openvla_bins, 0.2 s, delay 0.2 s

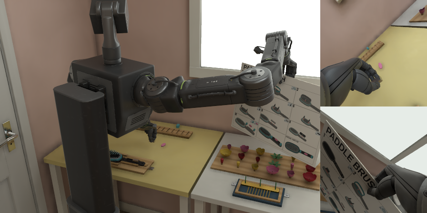R 473 -103 1379, 4 91 40, 68 -32 66, 0, tips 12 30 105, 16 42 105, 4 41 103, -11 38 102, -23 41 92. L -41 168 1796, 4 91 40, -42 38 -82, 7, tips 12 -30 104, 19 -49 105, 5 -50 105, -8 -34 48, -18 -34 43. Base. Camera 1758, -4 -92 -40

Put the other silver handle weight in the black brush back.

128 128 128 128 128 128 0 128 128 128 128 128 128 128 128 128 128 128 128 128 128 128 101 141 110 128 127 128 0 128 128 128 128 128 128 128 128 128 128 128 128 128 128 128 128 128 128
